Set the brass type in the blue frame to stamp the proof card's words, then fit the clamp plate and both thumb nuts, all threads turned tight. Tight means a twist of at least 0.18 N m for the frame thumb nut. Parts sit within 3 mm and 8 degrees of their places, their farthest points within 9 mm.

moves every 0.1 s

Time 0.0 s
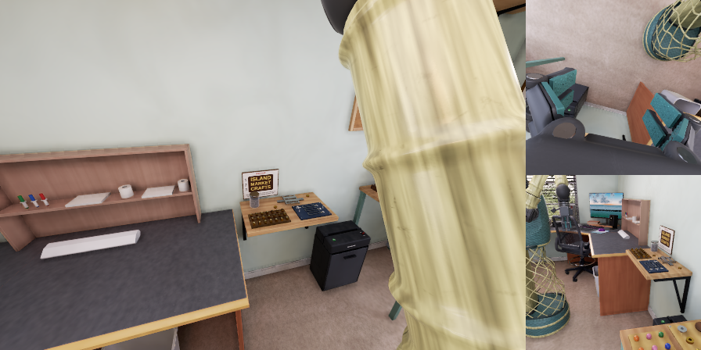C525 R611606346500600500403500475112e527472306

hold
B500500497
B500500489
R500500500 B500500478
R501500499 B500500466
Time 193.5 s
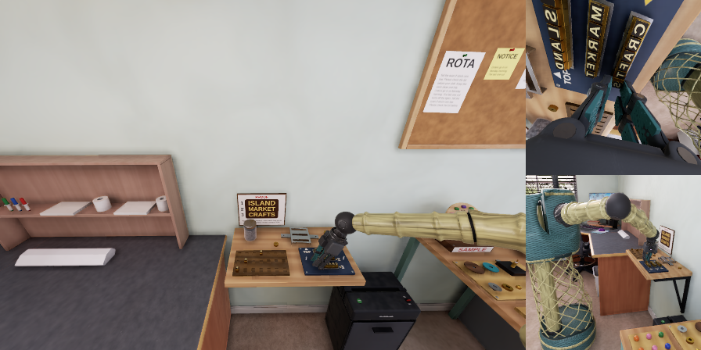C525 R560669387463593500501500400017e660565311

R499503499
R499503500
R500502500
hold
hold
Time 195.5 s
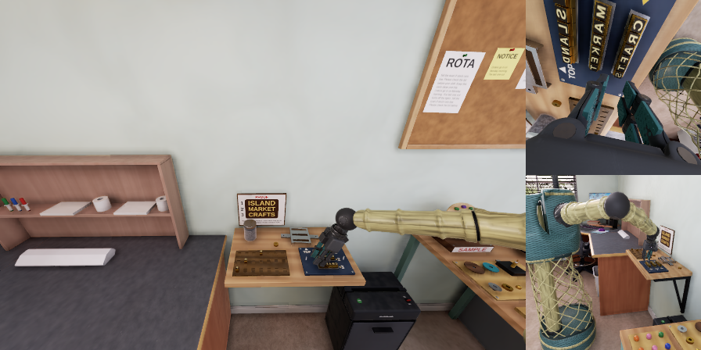C525 R560664387463593500501500400033e661564309

R497488508495513497540e493490508
R494489520492522494540e482479521
R492494531490531492539e468468535
R490499537489537490500e458464542
R490502539489541489500e452465543
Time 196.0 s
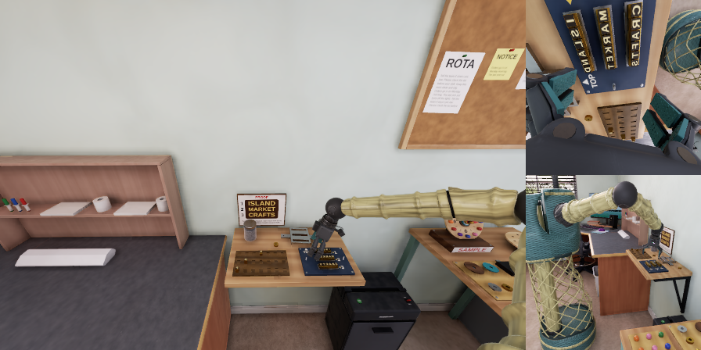C525 R558661400474597499454487412111e648552323

R490503538491544489500e448467541
R491503538493545488500e446470538
R490502540495544488500e443474536
R489503540497543489500e441479534
R489504539499537491500e446487530
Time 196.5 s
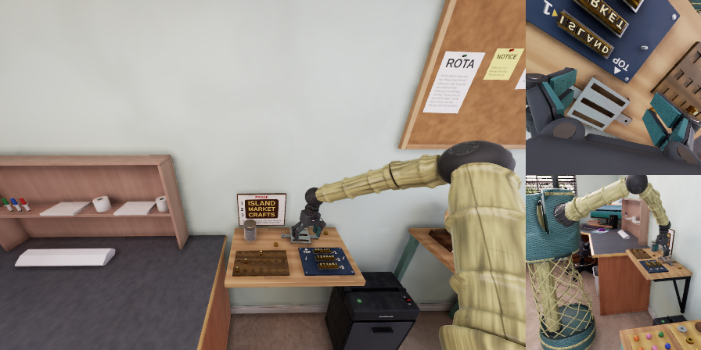C525 R553663422494600499403494477112e618537344

R490505536500528493500e453496526
R495507526500515496500e471503517
R498508514e487506509
R500504505e497504503
R499500502501500500500e499501501
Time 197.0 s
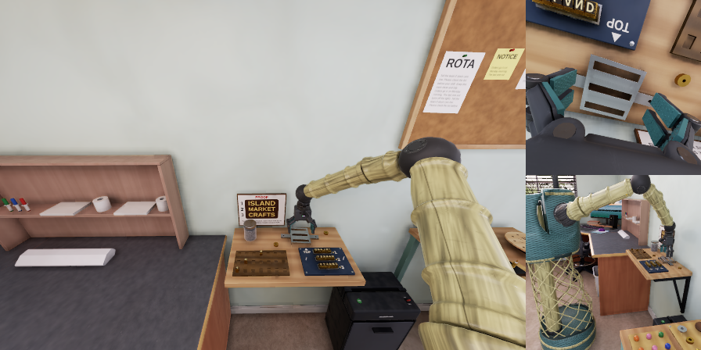C525 R550667434500600499400500504112e604538353

hold
R499500499
hold
hold
R501499499
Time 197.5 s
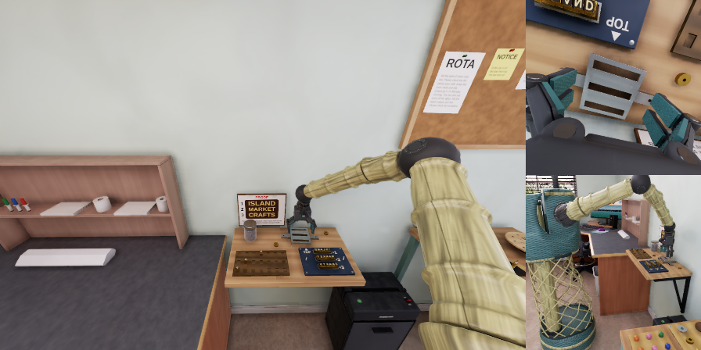C525 R550667434500600500400500504112e604538353

R501499499
hold
hold
R500506499
R501513500
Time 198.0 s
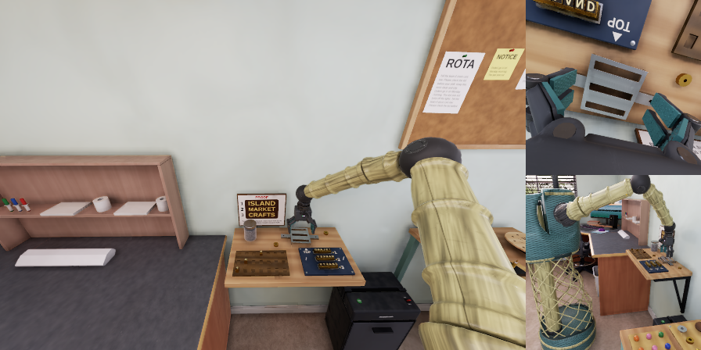C525 R550668434500600500400500504112e604539353

R501520500500501500500
R500523500
R500519500e498511505
R500512500e500509503
R500505500e500504501
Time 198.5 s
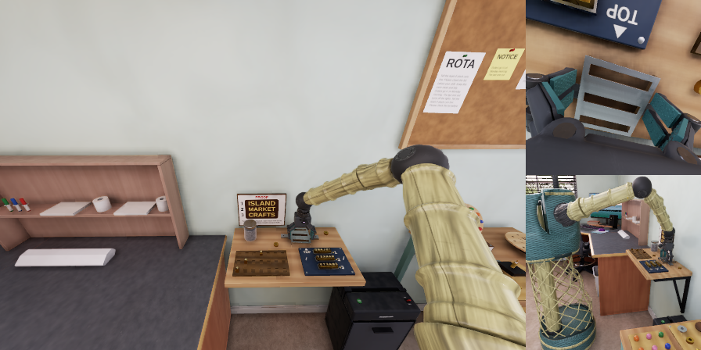C525 R551678434500600499400500505112e602544356

R499501500
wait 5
R499499500
hold
hold
hold
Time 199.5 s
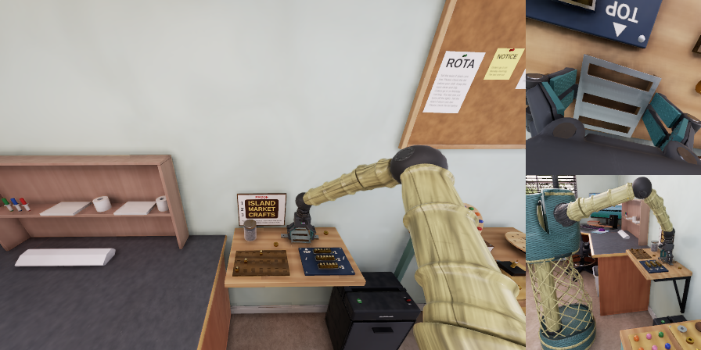C525 R550678434500600500400500505112e602544357

R499499499500500500477
hold
hold
hold
hold
hold
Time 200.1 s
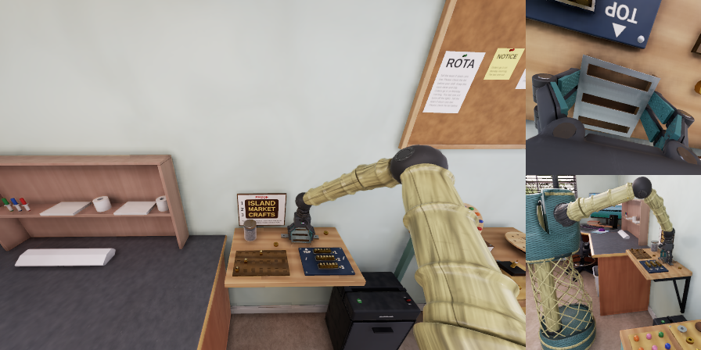C525 R550678434500600500400500505103e602544357

R500493500
R500484499
R501473495
R505467488e515480485
R513474475500499500500e524481480
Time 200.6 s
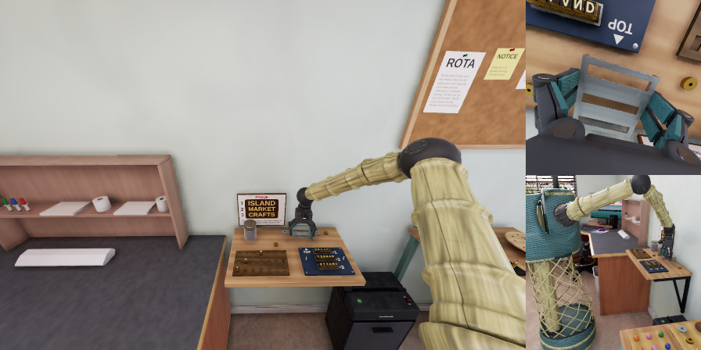C525 R552668432500600500400500505103e606538352

R520487464500498500500e529483476
R524496458500498500500e531486474
R525498456499498499500e531488474
R524499456499497499500e530490474
R523500457e529492473
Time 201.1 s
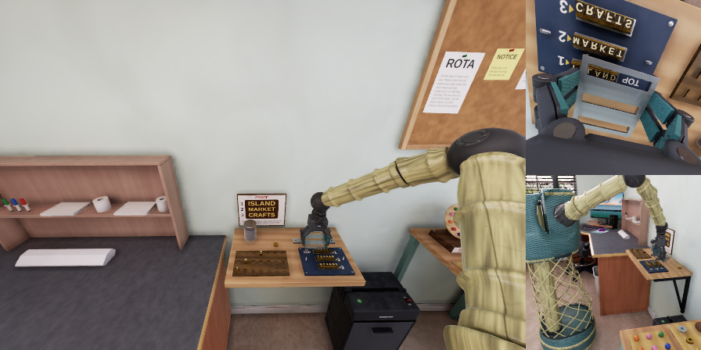C525 R564664410500600501400500501103e622530338

R521501461499499500500
R518502467499499500500
R512505478
R506507488
R503505495
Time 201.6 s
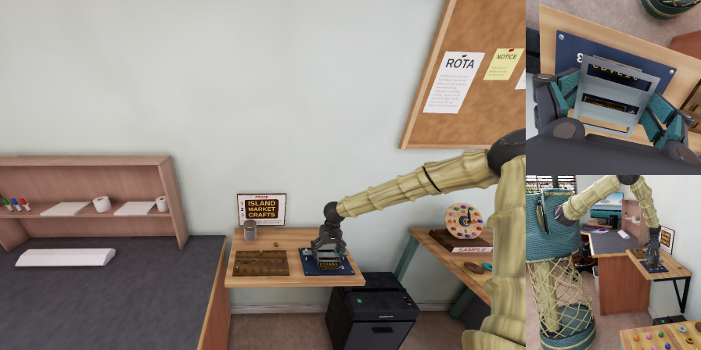C525 R572666395500600500400500500103e631528329

hold
hold
hold
R499503500
R500506500e500505503
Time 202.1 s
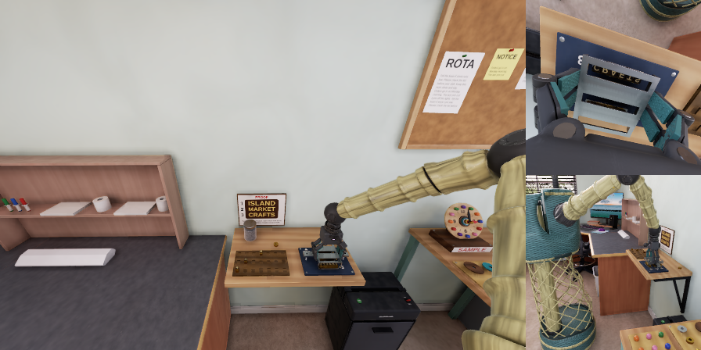C525 R572667394500600500400500500103e631528329

R500507500e501505503
R500507499e500504503
R499506499e499503503
R499506499
R499506499
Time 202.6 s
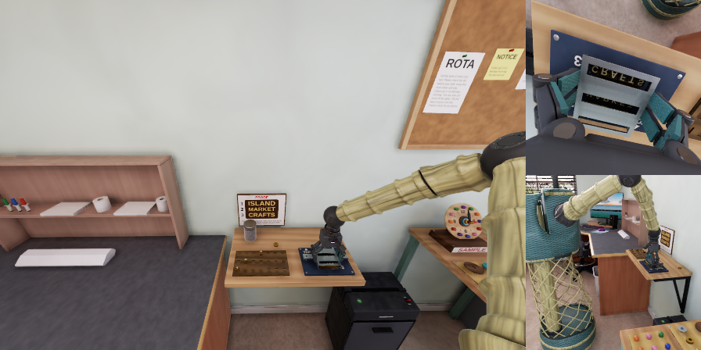C525 R573671394500600500400500499103e631530331

R500506500
R500504500
R500502500
R500501499
R499501499
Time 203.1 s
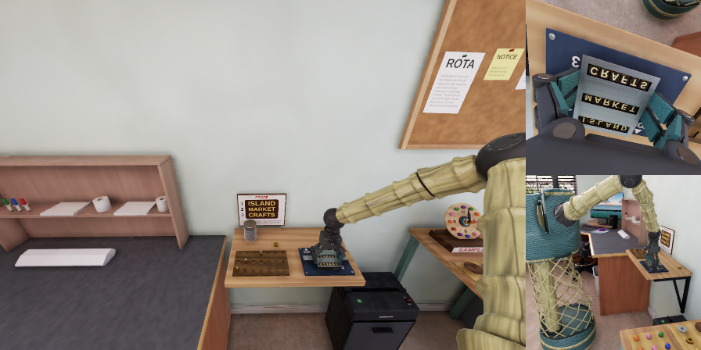C525 R573674394500600500400500500103e630531332

R499502499
R499503500
R500503500
hold
hold
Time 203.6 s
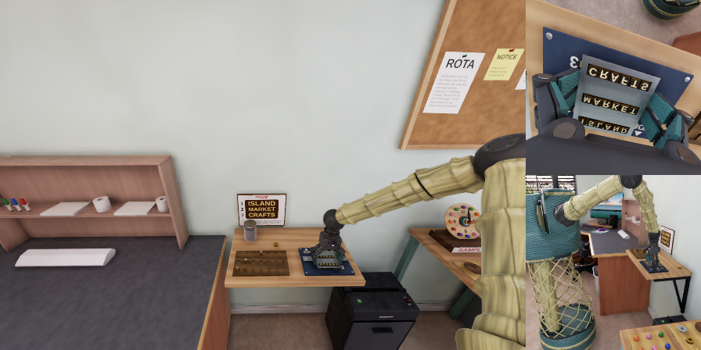C525 R573675395500600500400500500103e630532333

R499500500500500500510
hold
hold
hold
hold
hold
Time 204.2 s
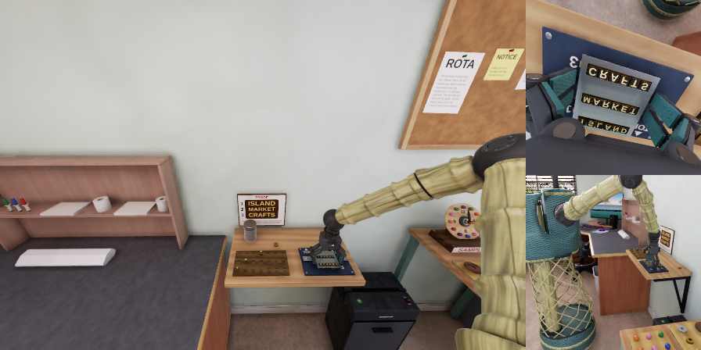C525 R573675395500600500400500500112e630532333

R500490500501500500460
R501481502501500500460e506493490
R504476511500500500460e507496491
R508478523499500500460e505500495
R513486536500500500467e501507503
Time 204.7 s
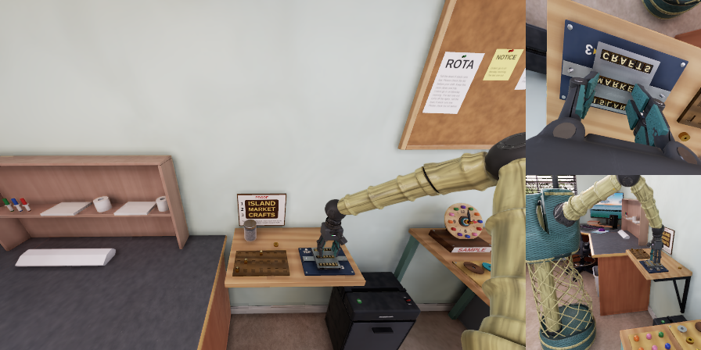C525 R576665402500600500400500500045e632530329

R516496543e497513510
R518500544e494515514
R518500545e493516516
R517499545e491516517
R517500543e489516517
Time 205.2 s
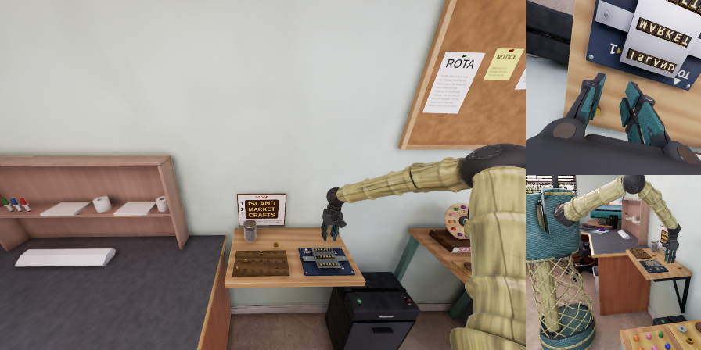C525 R585665426500600500400500499036e629538336

R513503538e489516516
R509505531e489514515
R505506521e491511512
R501505513
R499503506
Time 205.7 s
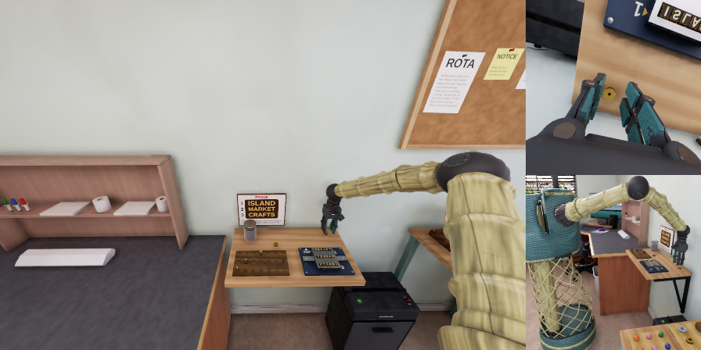C525 R589668439500600500400500499036e624545344

hold
hold
hold
R501504499
R501509499
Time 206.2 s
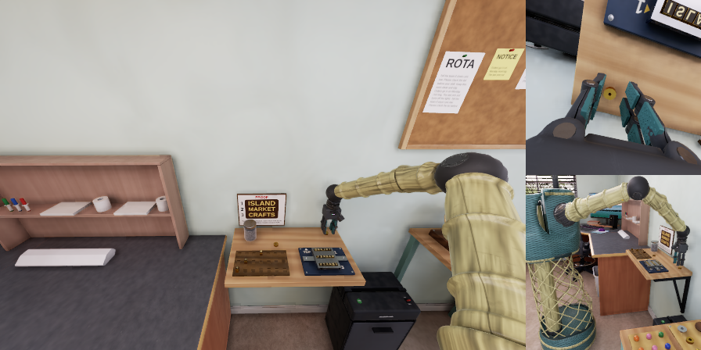C525 R590669439500600500400500499036e624546344

R501514499
R500516499
R500514499
R500509499
R499504500
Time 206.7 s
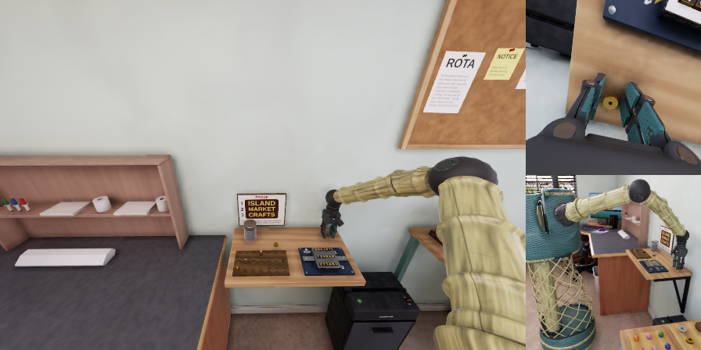C525 R590677439500600500400500499036e622549346

hold
hold
hold
R500499499500500500464
hold
hold
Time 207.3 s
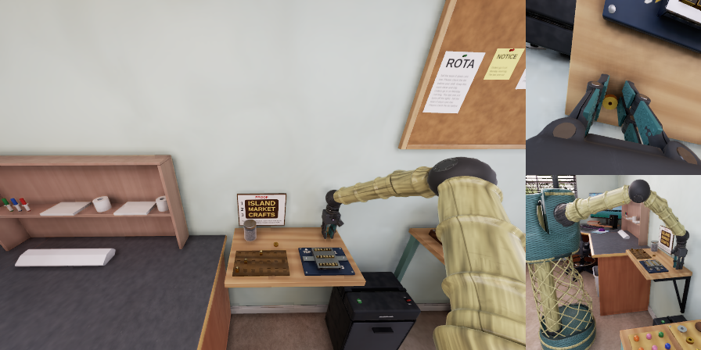C525 R590677439500600500400500499025e622549346

hold
hold
hold
R499492500
R499484499500498500500e505495495
R501477498500487500500e510494491
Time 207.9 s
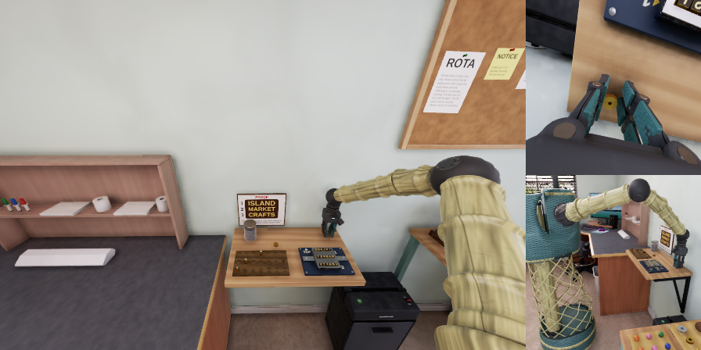C525 R590673439500600500400500498024e623548345

R504476495499475500500e514496488
R507479490499465500500e520499484
R508485484500460500500e524501481
R508492481500457500500e524504481
R507497482500457500500e521507484
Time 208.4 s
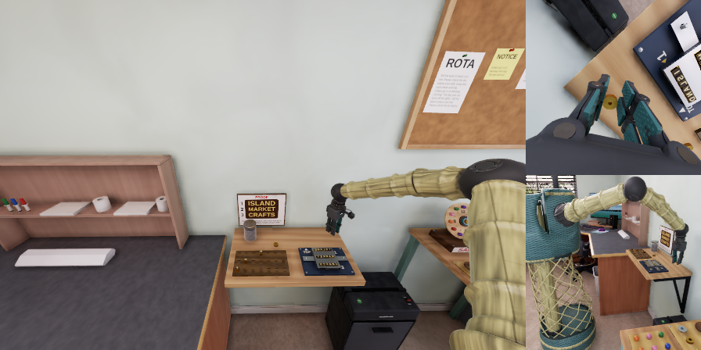C525 R593664433500600500422500437024e634547336

R506499484499457500500e519508485
R505499484499456500500e518509486
R504500485500456500500
R504500485500456501500
R502499485499456501500e514509488
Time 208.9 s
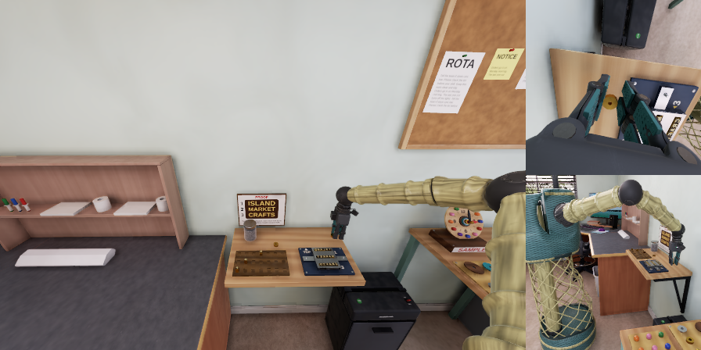C525 R596664424500600500494500400024e644552328

R500499486500456500500e514510488
R499500486500457500500
R499499485500457500500
R498499483499456500500e512508488
R496499482499456501500
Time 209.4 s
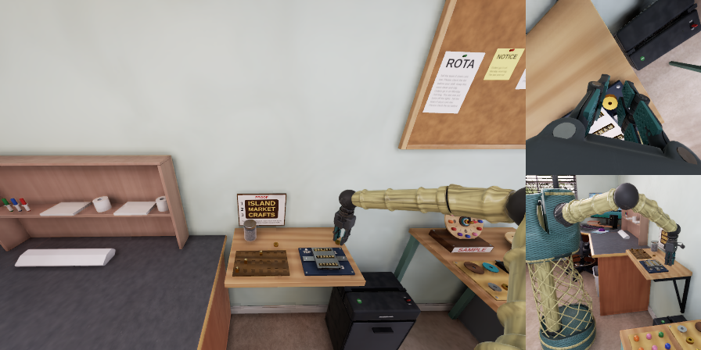C525 R596664416501600500569500428024e651556321

R496500480499456501500
R496500479500457501500
R496500478500462500500e514511484
R497501479500469500500e512511486
R498503484499481500500
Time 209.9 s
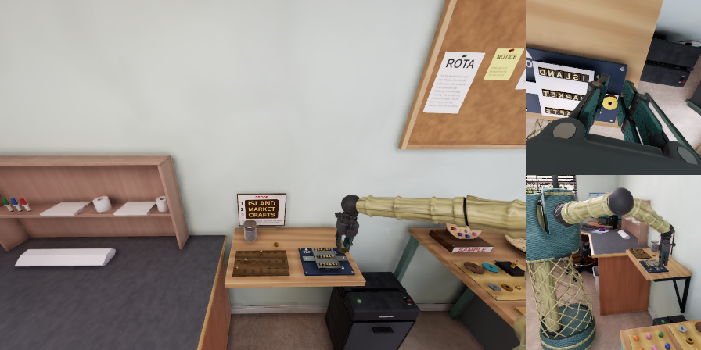C525 R595665405500600500600500494024e657561313

R499504489499492500500
R499503494
hold
hold
R500503500
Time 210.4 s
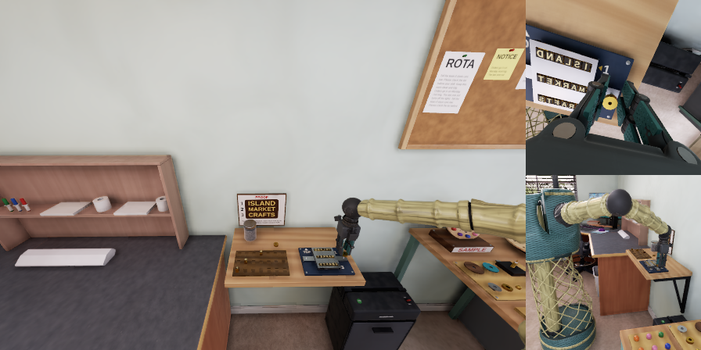C525 R595666402500600499600500501024e658562312

R500506501
R500506501501500500500
R499504500
R499503499
R499503499
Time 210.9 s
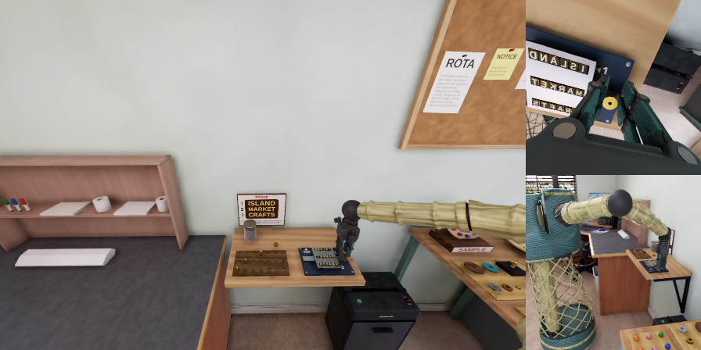C525 R595669403500600500600500501024e658562313

R500503500
R500504500
hold
R500500499500500500500
hold
hold
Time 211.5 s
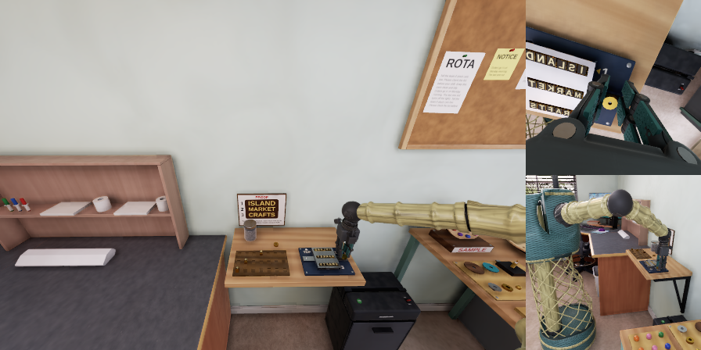C525 R595670403500600500600500501024e658562313

R500500499500500500510
R500500499500500500506
hold
hold
hold
R499498499
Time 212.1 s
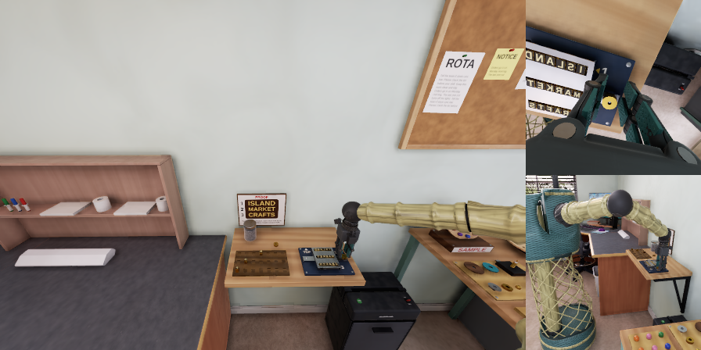C525 R595671403500600500600500501030e658562313

R499498497
R499499496
R499499497500498500500
R499499497500494500500
R498500498500489500500
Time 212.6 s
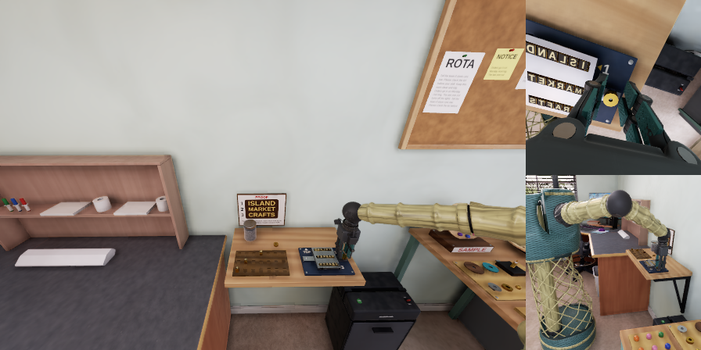C525 R595670401500600500600500505030e659563312

R497500498500483500500
R498499499500484500500e501502499
R499499500500492500500
hold
hold
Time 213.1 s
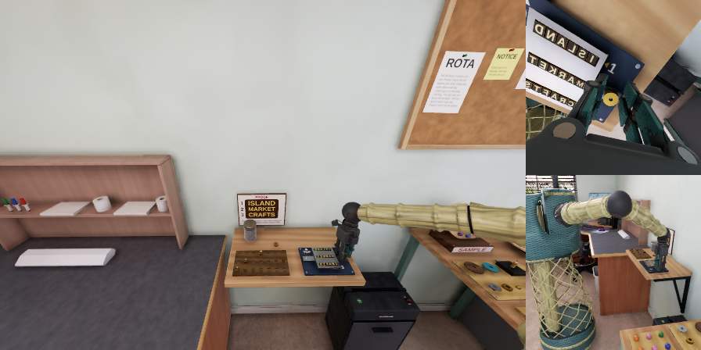C525 R594670401500600500597500524030e659563312

hold
R499499499500505500470
R500499499500513500500
R502500500500529500500
R504500499500544499500e501501499
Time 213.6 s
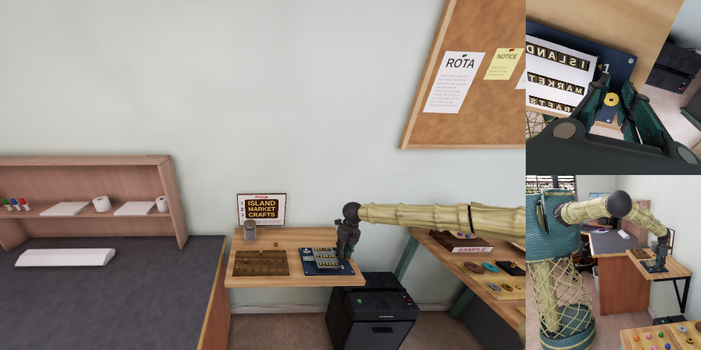C525 R595670401500600500600500493023e659563312

R505500498500550499500e503503496
R505500497500551499500e503503496
R504500496500551499500
R503500496500550499500
R502500495499550499500e502500497
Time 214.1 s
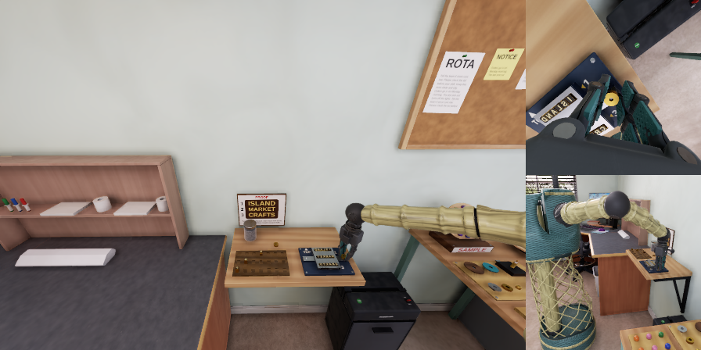C525 R597670399500600500551501414023e661564309

R501500494500551499500e502502497
R501500494500551499500e503501495
R500500494499550499500e501500498
R499500494499550499500e501499498
R498500494499550499500e500500500
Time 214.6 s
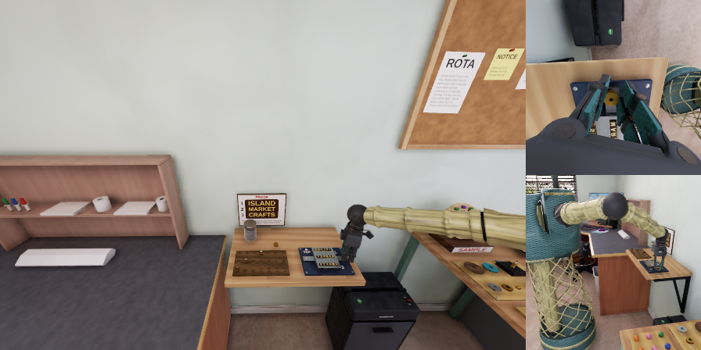C525 R598670397500600501458501409023e662565307

R497500495499549499500e500499500
R496500495499548499500e499497501
R495500496499548499500e497496504
R495500497499548499500e497496504
R494500498499549499500e497495504
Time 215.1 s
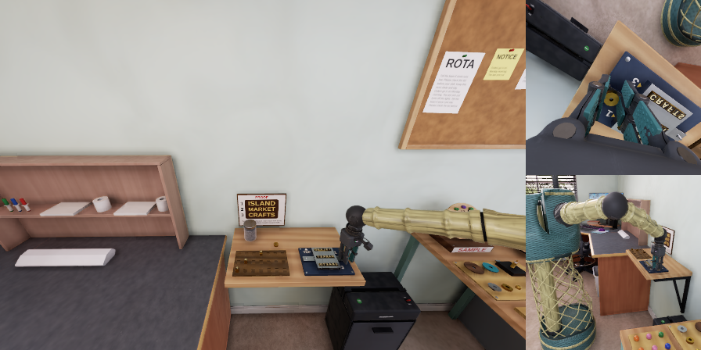C525 R595670395500600501403500478023e662565306

R494500498499550499500
R495500499499539499500
R497500499499518500500
hold
hold
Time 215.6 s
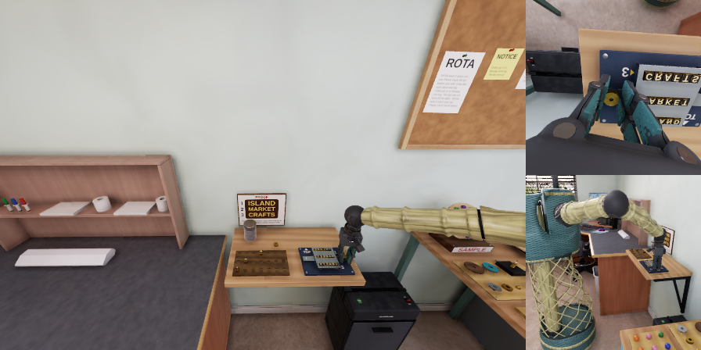C525 R594670395500600501403500523023e661563308

R500500499499495500510
R501500499499488500508
R502500499499473500500
R503499500500458500500e502504498
R504499501500452500500
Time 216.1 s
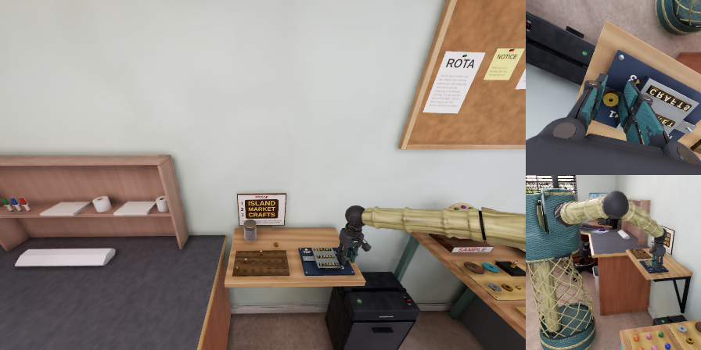C525 R595671395500600500403500475031e662564307

R505499501500452500500
R504499502500452500500e501503499
R502500503500452500500e500504501
R502500504500452500500
R502499504500451500500
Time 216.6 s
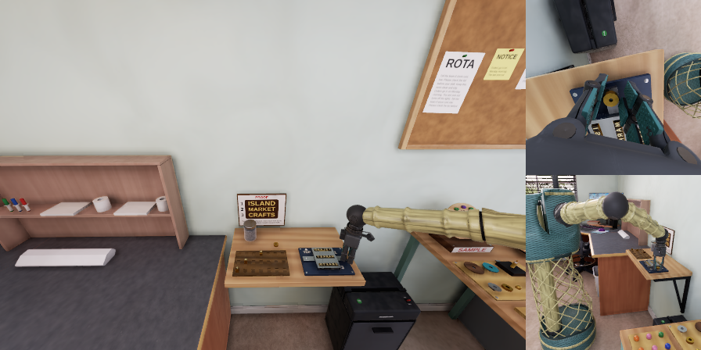C525 R598671397500600500461500408031e662565307

R501499505500450501500e498500503
R499499505500450501500e499501502
R499499505500450500500e497500505
R498499504500450500500e496498506
R497500503500449500500e497500505
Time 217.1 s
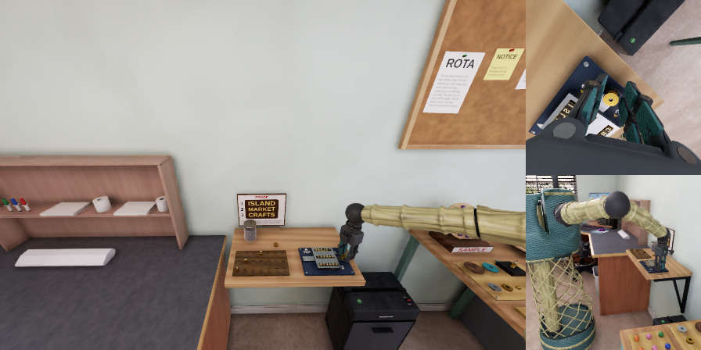C525 R597671399500600500553500415031e661564309

R496499504500449501500
R495499503500450501500
R495500502500450500500
R494500501501449500500e498501503
R494499500500448501500e500503501
